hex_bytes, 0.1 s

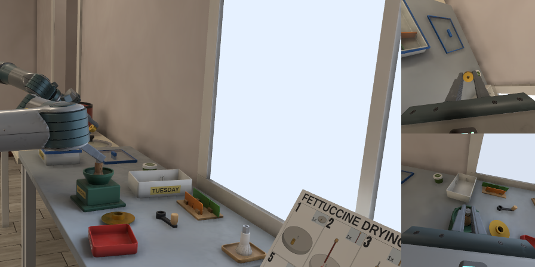R -299 359 1392, 67 61 43, 54 0 -84, 15. L -401 328 1713, 64 62 45, 68 -73 4, 29. Base. Camera 514, 1 18 98, 100 -7 0

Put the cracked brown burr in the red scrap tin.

8A57FE784800800800FFF800800800800800800FFF800800800
